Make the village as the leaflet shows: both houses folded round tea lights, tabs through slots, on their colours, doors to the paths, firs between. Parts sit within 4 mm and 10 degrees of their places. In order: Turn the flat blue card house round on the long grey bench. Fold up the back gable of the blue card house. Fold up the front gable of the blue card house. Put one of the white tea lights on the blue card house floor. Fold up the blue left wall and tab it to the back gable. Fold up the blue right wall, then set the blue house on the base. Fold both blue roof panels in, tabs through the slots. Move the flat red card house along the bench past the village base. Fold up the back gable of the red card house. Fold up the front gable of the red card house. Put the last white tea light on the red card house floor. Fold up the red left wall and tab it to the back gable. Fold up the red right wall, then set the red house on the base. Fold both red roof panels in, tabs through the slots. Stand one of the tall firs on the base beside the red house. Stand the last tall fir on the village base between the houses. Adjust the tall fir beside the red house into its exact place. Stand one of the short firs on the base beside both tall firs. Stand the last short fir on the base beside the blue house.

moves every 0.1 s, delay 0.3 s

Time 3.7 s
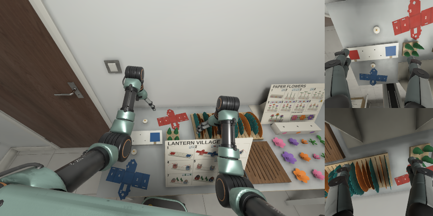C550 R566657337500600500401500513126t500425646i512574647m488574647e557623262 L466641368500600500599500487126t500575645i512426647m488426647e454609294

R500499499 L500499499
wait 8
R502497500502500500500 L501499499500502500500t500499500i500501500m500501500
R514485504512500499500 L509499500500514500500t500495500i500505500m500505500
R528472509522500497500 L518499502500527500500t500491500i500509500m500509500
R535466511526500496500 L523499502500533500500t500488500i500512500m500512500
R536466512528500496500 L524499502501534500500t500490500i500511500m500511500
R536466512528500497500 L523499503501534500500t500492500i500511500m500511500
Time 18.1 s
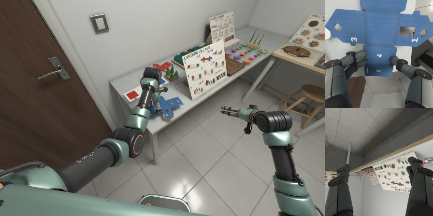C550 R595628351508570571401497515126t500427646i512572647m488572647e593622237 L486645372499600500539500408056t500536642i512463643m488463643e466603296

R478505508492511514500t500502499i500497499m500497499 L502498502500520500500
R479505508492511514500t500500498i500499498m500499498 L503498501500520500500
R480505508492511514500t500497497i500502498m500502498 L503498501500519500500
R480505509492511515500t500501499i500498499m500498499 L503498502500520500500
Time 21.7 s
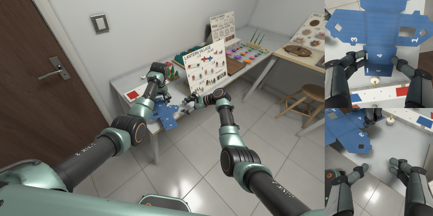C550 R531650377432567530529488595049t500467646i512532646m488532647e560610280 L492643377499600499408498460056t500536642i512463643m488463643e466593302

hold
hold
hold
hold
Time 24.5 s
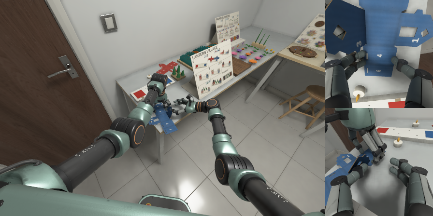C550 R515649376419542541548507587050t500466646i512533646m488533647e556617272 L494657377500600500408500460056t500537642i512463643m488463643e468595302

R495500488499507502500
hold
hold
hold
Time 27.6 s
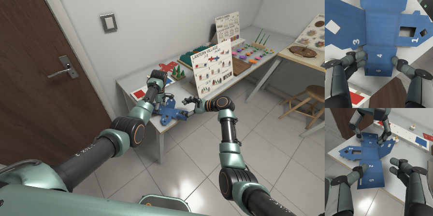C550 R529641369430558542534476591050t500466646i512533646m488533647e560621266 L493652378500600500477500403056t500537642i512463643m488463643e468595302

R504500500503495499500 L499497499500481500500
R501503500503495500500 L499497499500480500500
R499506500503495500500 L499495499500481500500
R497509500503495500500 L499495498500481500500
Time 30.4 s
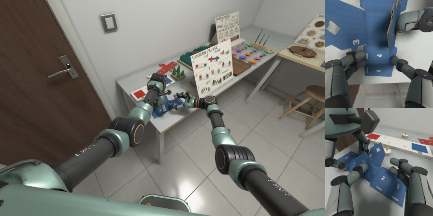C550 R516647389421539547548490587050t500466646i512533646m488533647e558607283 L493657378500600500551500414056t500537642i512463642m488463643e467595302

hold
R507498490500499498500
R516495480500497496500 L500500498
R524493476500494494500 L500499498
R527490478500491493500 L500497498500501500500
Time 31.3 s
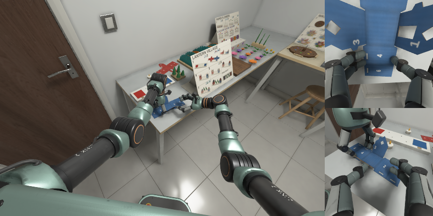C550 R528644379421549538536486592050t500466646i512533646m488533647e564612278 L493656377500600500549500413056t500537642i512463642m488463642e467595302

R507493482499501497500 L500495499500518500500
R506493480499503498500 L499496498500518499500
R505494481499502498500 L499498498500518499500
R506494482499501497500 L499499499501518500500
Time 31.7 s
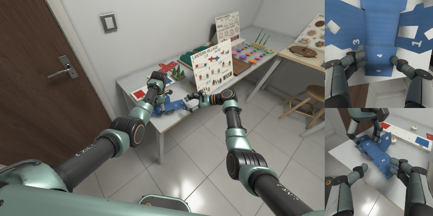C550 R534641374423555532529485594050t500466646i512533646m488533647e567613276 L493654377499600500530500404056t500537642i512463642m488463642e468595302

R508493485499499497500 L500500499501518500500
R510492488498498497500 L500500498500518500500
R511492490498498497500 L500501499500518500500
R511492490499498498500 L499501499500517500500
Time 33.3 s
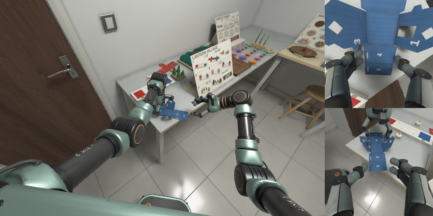C550 R542635362427561530527486595050t500466646i512533646m488533647e573618268 L493656377500600500476500403076t500547645i512454647m488454647e467595302

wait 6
R499498498
hold
hold
hold
L499490499t500502500i500497500m500497500
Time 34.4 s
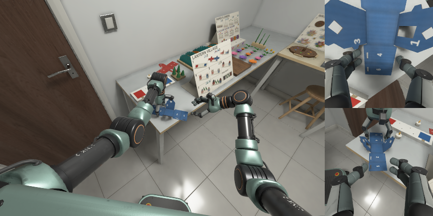C550 R542635362427561530527486595050t500466646i512533646m488533647e573618268 L493656377500600500476500403080t500549645i512452647m488452647e467595302

L499479499
L500469498m500498500
L500463498i500499500
L499459499
L499462499
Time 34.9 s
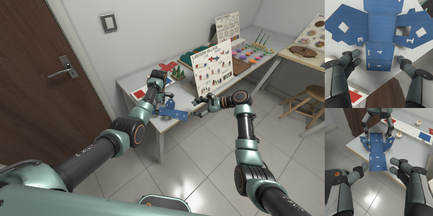C550 R542635362427561530527486595050t500466646i512533646m488533647e573618268 L493649377500600500476500403084t500551645i512450647m488450647e468595301

L499476498
hold
hold
hold
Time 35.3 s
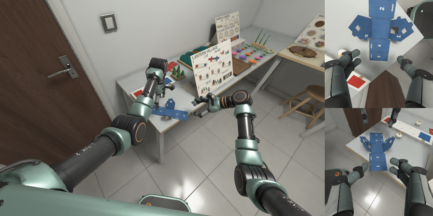C550 R542635362427561530527486595050t500466646i512533646m488533647e573618268 L493635377500600500476500403084t500551645i512450647m488450647e469592303

Lt500502500i500499500m500498500
Lt500508502i500493501m500493501
Lt500516502i500485501m500485501
Lt500518501i500484501m500484501
Lt500516499i500483499m500483499
Lt500508499
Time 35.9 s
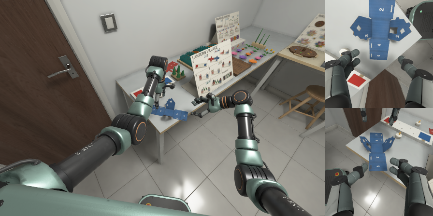C550 R542635362427561530527486595050t500466646i512533646m488533647e573618268 L493635377500600500476500403099t500559647i512443648m488443648e469592303

Lt500504499
hold
Lt500501499
R500497499t500509500i500492500m500491500 L488502495500504500500t500493499i500508500m500509500
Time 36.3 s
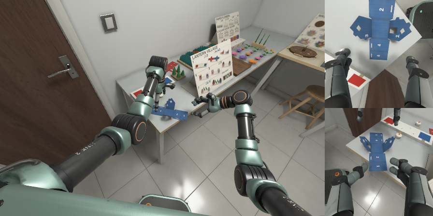C550 R542635362427561530527486595050t500466646i512533646m488533647e573618268 L493635377500600500476500403126t500574646i512426647m488426647e469592303

R500492499t500512500i500488500m500488500 L468509489500512500500t500489500i500512500m500512500
R499490499t500512500i500488500m500488500 L452515484500517500500t500489500i500511500m500511500
Rt500504499i500497500m500497499 L446517482500519500500t500491499i500510499m500510499
Rt500513496i500490498m500489497 L447516483500519500500t500493500i500511500m500511500
Rt500503499i500498499m500497499 L448517483500519500500t500494500i500511500m500511500
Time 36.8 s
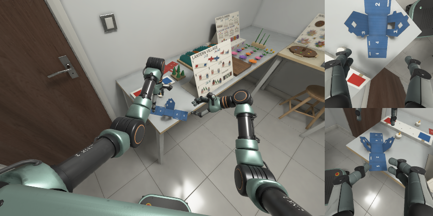C550 R542633362427561530527486595033t500475646i512525647m488525647e573617268 L484637375500600500465500406113t500566646i512435647m488436647e463601299

Rt500511496i500491497m500491497 L460513487500515500500t500494500i500512500m500512500
Rt500496502i500502501m500502501 L479506493t500493500i500511500m500511500
Ri500501501 L495500498t500493500i500511500m500511500
Ri500503502m500504502 L500499499499500501500t500492500i500512500m500512500
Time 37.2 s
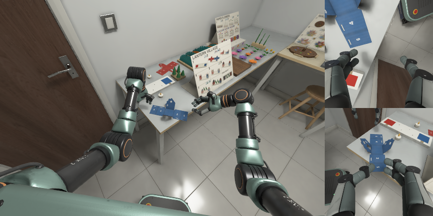C550 R542632362427561530527486595017t500484644i512518645m488517645e573617268 L463644368500600501441501419093t500557646i512448647m488448647e451612292

Lt500492500i500510500m500510500
L500499499500500500500t500491500i500505500m500505500
Lt500491500i500503500m500503500
Lt500491500
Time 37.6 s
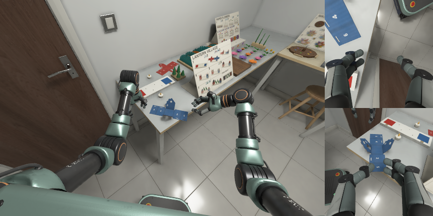C550 R542633362427561530527486595021t500481645i512519646m488518646e573617268 L460645367500600500438500421071t500549646i512461647m488461647e450612292

R500497499 L500497499t500499500i500503500m500503500
R500492499e499492502 L500492499t500495499i500506499m500506499e500492501
R500485499e499484502 L500485499t500498499i500502499m500502499e500485501
R500479499e499478502 L499479499t500492499i500504499m500504499e500479501
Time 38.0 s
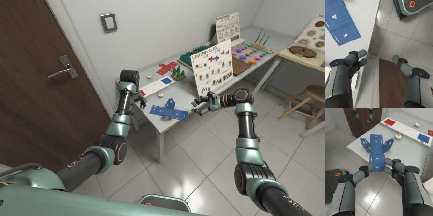C550 R543632362427561530527486595022t500480645i512519647m488519646e573617268 L460645367500600500438500421056t500539646i512465647m488465647e450612292

R499475498e500477503 L499475498t500498500i500497500m500497500e500477502
R499472499e500476503 L500472499e500476503
R500474499e500477503 L500474499e501476503
R500477499e500477502 L500477499e500477502
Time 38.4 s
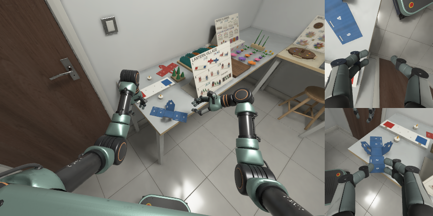C550 R543632362427561530527486595022t500480645i512519647m488519646e573616268 L460645367500600500438500421048t500534645i512469646m488469646e450611292

R500479499e499477502 L500478499e500477501
R499476499e499476502 L500476499e500476502
R499476498e499477502 L500477499e500477502
R500477498e500477502 L499478499e500477502
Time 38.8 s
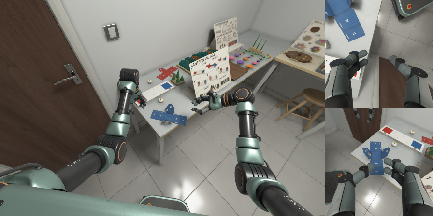C550 R543631362427561530527486595022t500480645i512519647m488519646e573616269 L460644367500600500438500421051t500534645i512466646m488466646e450610292

R500479499e500478502 L499478499e500478502
R500478499e500477502 L499477499e500477502
R500478499e499477502 L500478499e500477501
R500479499e499477502 L500479499e500477501
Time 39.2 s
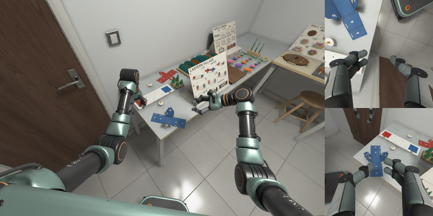C550 R543631362427561530527486595022t500480645i512519647m488519646e573616269 L460644367500600500438500421051t500534645i512466646m488466646e450611292

R500481499e499478502 L500481499e500478501
R499486499e499481501 L500486499e500481500
R499493498
hold
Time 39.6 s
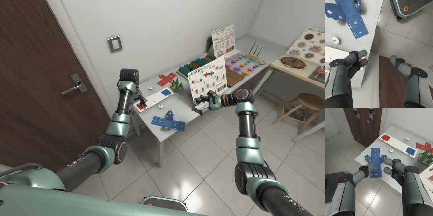C550 R543631362427561530527486595022t500480645i512519647m488519646e573616269 L460644367500600500438500421051t500534645i512466646m488466646e450611292

R500499499
hold
hold
hold
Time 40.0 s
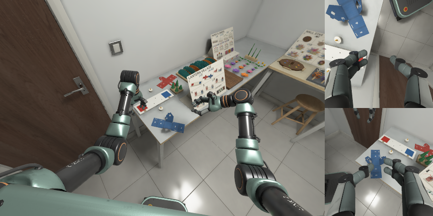C550 R542633362427561530527486595022t500480645i512519647m488519646e573618268 L461646367500600500438500421051t500534645i512466646m488466646e450612292

L499498498 B506497496
B518491488
B531484480
R504502504499500500500 B542478472
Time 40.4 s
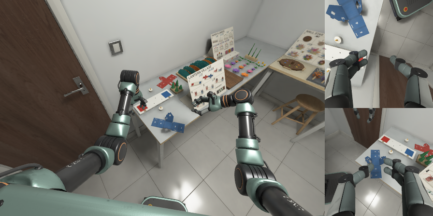C550 R543632362427561530527486595022t500480645i512519647m488519646e574618269 L461645367500600500438500421051t500534645i512466646m488466646e450612293

B549475468
B553472465
B550473466
B547475468
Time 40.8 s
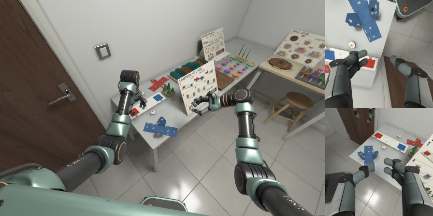C550 R543632363427562530527486595022t500480645i512519647m488519646e574617270 L461645368500600500438500421051t500534645i512466646m488466646e451612293

B538481474
B526487482
B512494491
hold
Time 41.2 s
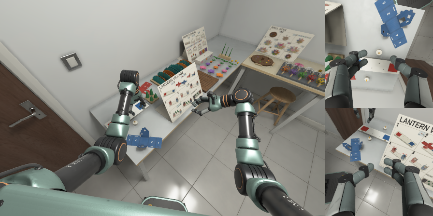C550 R542633361427562530527487595022t500480645i512519647m488519646e572617267 L460645366500600500438500421051t500534645i512466646m488466646e449612291

hold
hold
hold
hold
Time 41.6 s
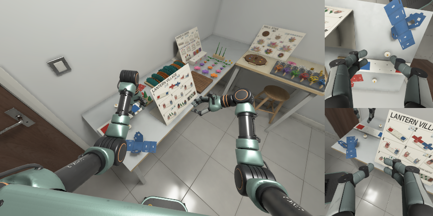C550 R542632361427562530527486595022t500480645i512519647m488519646e573618268 L460645366500600500438500421051t500534645i512466646m488466646e450613291

L502500502
hold
hold
hold
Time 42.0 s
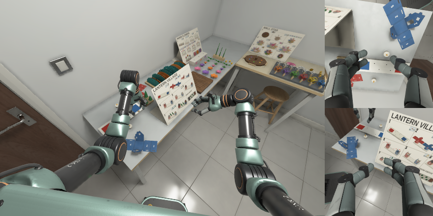C550 R542633362427562529527487595022t500480645i512519647m488519646e573617268 L460646367500600500438500421051t500534645i512466646m488466646e449612292

hold
L488515500500506500500
L477530501500511500500
L470539500500514500500
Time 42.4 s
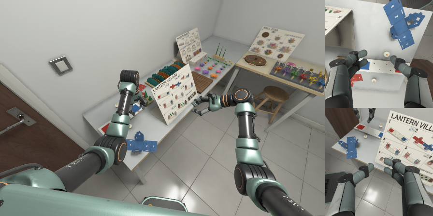C550 R543632362427562530527486595022t500480645i512519647m488519646e573617269 L461645367500600500438500421051t500534645i512466646m488466646e450612292

L470537500501514500500
L470537499500514500500
L472535500500514500500
L472536500501515500500
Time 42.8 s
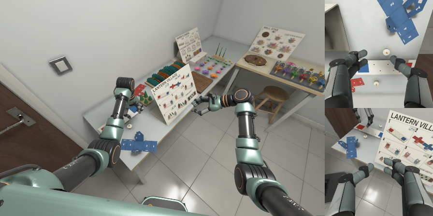C550 R543632362427562530527486595022t500480645i512519647m488519646e573617268 L450660367500600500425500434051t500534645i512466646m488466646e441615289

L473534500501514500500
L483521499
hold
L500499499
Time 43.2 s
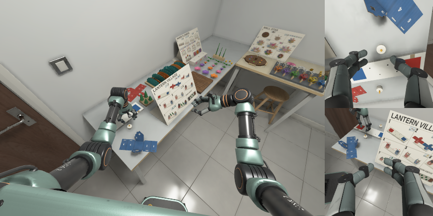C550 R543632362427562530527486595022t500480645i512519647m488519646e573617268 L438675368500600500413500451051t500534645i512466646m488466646e434616288

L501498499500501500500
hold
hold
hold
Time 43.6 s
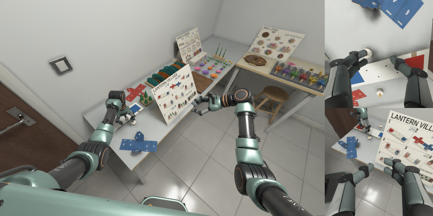C550 R543632362427562530527486595022t500480645i512519647m488519646e573617268 L437677368500600500412500453051t500535645i512466646m488466646e433616288

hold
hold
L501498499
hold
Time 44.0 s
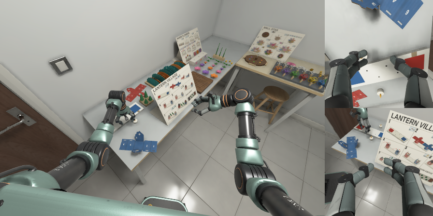C550 R543632362427562530527486595022t500480645i512519647m488519646e573617268 L437677368500600500412500453051t500534645i512466646m488466646e433616288

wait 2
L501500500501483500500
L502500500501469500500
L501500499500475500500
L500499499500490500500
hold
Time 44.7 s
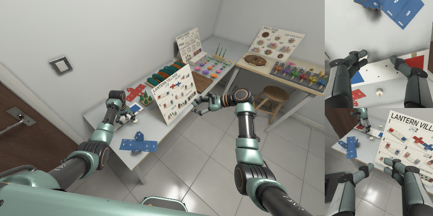C550 R543632362427562530527486595022t500480645i512519647m488519646e573617268 L437677368500600500420500440051t500534645i512466646m488466646e433616288

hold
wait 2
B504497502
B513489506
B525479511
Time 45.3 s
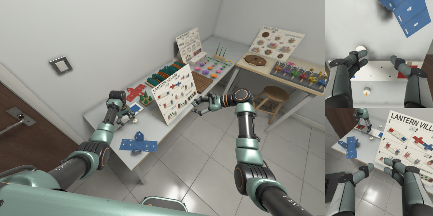C550 R543632362427562530527486595022t500480645i512519647m488519646e573617268 L437677368500600500430500428051t500534645i512466646m488466646e433616288

B534472515
B535472515
B528478512
B516488507
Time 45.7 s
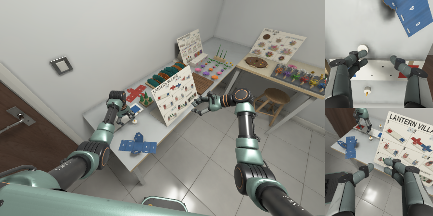C550 R543632363428562530527486595022t500480645i512519647m488519646e577617273 L438677370500600501430501428051t500535645i512466646m488466646e437616292

hold
hold
hold
hold
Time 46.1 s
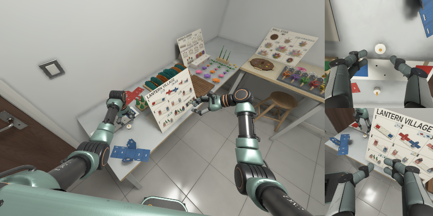C550 R541633360427562529527487595022t500480645i512519647m488519646e570617265 L436677367499600500430499428051t500534645i512466646m488466646e430616285

hold
hold
hold
hold
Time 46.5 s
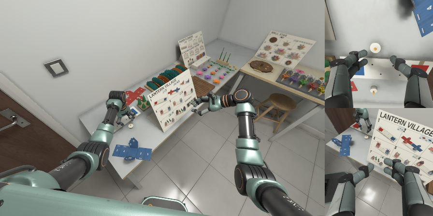C550 R543632362427562530527486595022t500480645i512519647m488519646e574617270 L438677369500600501430501428051t500535645i512466646m488466646e434616290

hold
hold
L502513499
L503526499
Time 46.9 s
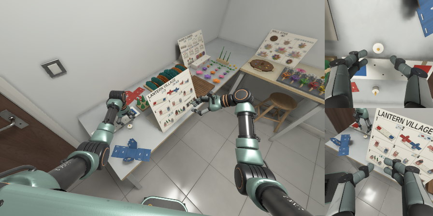C550 R542632362427562530527486595022t500480645i512519647m488519646e573617268 L437677368500600500430500428051t500534645i512466646m488466646e433616288

L502529497
L501523498
L500521497
L500517498
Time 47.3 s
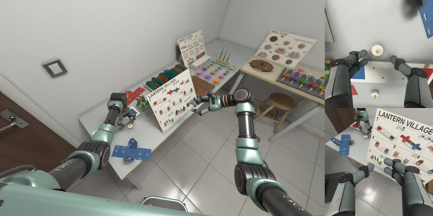C550 R543633362427562530527487595022t500480645i512519647m488519646e573617268 L438684368500600500430500428051t500534645i512466646m488466646e434615289

L500510499
hold
hold
Lt500496500i500504500m500504500
